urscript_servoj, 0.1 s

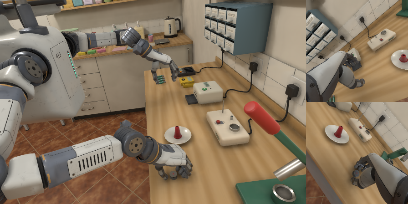R joints 16 73 -38 113 -126 40 -163, 414 -258 17, 2 0 -100, 92 39 2, 32, tips 15 23 124, 21 70 126, 4 71 125, -13 71 122, -27 72 109. L joints 79 43 -77 124 46 -91 77, 448 92 173, 6 0 -100, -100 -1 -6, 55, tips 15 -12 124, 21 -82 125, 4 -82 125, -13 -83 122, -27 -84 109. Torso joints 639. Camera 389 -642 493, -1 87 -50, 99 -6 -12
servoj([0.2710, 1.2655, -0.6707, 1.9765, -2.2013, 0.7043, -2.8372]) # right
rq_move(169) # right
set_thumb([0.015, 0.023, 0.124]) # right
set_index([0.021, 0.070, 0.126]) # right
set_middle([0.004, 0.071, 0.125]) # right
set_ring([-0.013, 0.071, 0.122]) # right
set_little([-0.027, 0.072, 0.109]) # right
servoj([1.3721, 0.7521, -1.3451, 2.1694, 0.8065, -1.5841, 1.3459]) # left
rq_move(108) # left
set_thumb([0.015, -0.012, 0.124]) # left
set_index([0.021, -0.082, 0.125]) # left
set_middle([0.004, -0.082, 0.125]) # left
set_ring([-0.013, -0.083, 0.122]) # left
set_little([-0.027, -0.084, 0.109]) # left
set_torso([0.639])

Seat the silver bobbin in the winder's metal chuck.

servoj([0.2711, 1.2729, -0.6670, 1.9840, -2.1981, 0.7043, -2.8329]) # right
rq_move(215) # right
set_thumb([0.015, 0.033, 0.124]) # right
set_index([0.021, 0.062, 0.125]) # right
set_middle([0.004, 0.060, 0.125]) # right
set_ring([-0.013, 0.062, 0.122]) # right
set_little([-0.027, 0.065, 0.109]) # right
rq_move(107) # left
set_thumb([0.015, -0.011, 0.124]) # left
set_index([0.021, -0.083, 0.125]) # left
set_ring([-0.013, -0.082, 0.122]) # left
